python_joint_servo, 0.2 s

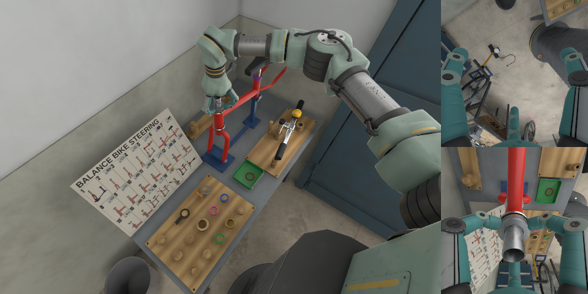R joints 91 47 -97 66 -118 101 19, 588 -402 320, 0 0 -100, -86 52 0, 38, tips 0 -28 132, 23 14 132, -23 13 132. L joints 135 58 -106 102 -114 138 -98, 409 350 593, 0 0 -100, 0 -100 0, 142, tips 0 82 147, 71 -41 147, -71 -41 147. Torso joints 480. Base. Camera 246 47 897, 34 -45 -82, -82 -57 -3
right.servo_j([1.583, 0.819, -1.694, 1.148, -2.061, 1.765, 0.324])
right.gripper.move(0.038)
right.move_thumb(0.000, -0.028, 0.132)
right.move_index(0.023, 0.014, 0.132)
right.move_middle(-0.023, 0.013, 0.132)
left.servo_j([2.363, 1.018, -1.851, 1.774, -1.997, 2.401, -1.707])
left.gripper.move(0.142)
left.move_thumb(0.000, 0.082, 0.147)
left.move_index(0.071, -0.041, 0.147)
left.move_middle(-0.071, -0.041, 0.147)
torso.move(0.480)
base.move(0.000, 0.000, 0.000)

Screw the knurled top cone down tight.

right.servo_j([1.554, 0.822, -1.631, 1.142, -2.115, 1.807, 0.900])
right.gripper.move(0.024)
right.move_thumb(0.000, -0.015, 0.125)
right.move_index(0.005, 0.002, 0.120)
right.move_middle(-0.004, 0.003, 0.119)
left.servo_j([2.364, 1.019, -1.851, 1.777, -1.997, 2.401, -1.705])
base.move(0.000, 0.000, -0.001)
